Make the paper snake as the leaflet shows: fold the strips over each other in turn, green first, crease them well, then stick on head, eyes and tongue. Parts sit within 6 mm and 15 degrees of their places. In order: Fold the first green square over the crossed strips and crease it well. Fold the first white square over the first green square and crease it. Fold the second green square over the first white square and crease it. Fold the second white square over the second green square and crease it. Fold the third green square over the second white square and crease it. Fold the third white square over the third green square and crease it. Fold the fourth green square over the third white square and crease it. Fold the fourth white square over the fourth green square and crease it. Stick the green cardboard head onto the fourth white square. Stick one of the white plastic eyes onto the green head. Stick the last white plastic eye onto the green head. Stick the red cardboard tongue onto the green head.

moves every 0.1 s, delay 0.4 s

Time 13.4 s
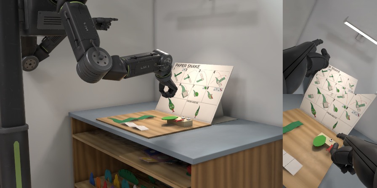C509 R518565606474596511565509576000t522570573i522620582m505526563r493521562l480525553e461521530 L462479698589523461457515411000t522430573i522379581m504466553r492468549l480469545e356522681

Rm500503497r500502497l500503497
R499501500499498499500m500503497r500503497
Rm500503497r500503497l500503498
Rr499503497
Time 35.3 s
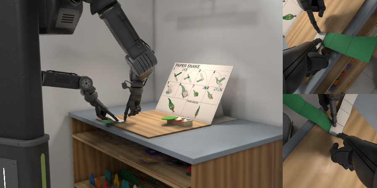C509 R491589638525588460453547575000t522570573i522621581m505534554r492531549l480531546e499519569 L448596649482598493408481467000t522430573i522376577m504466553r492468549l480469545e370529614

L497487501500500500500
L488485499
L474486496501500498500
L466488494501501498500e459501498
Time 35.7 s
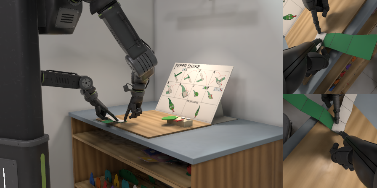C509 R492591637523590463452544576000t522570573i523626573m505534554r492531549l480531546e499519567 L448595649481598493408480466000t522430573i522377578m504466553r492468549l480469545e370529614

L471498495501501497500
L481509497
L491518499500501497500
L496520500501501497500
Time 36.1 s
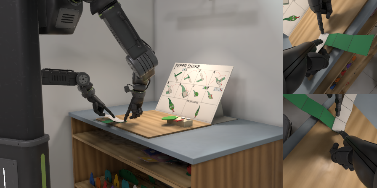C509 R493592636523590463452543576000t522570573i523627572m505534554r492531549l480531546e500519566 L444591649483598494408482466000t522430573i522379581m504466553r492468549l480469545e366530613

L499515500
hold
hold
hold
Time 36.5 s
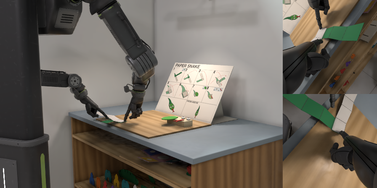C509 R493592636523590463452543576000t522570573i523627572m505534554r492531549l480531546e500520566 L438594648486599495407485467000t522430573i522379581m504466553r492468549l480469545e357530613

hold
L504500494500498500500
L508500488500496500500
L512500484500494500500
R500504498 L513499483500494501500
